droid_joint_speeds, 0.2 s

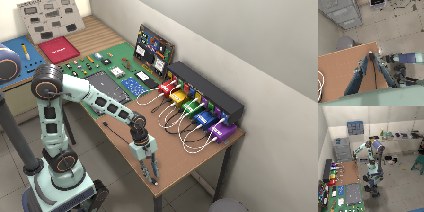R joints -4 3 -29 134 -27 37 86, 322 -220 47, 1 -34 -94, -100 -2 -1, 27. Torso joints 234. Base. Camera -32 -771 1082, 42 59 -69, 80 -59 -1

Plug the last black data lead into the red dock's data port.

[0.04, 0.18, -0.01, 0.08, -0.01, -0.28, -0.01, 0.80, 0.000, 0.000, 0.000, 0.00]
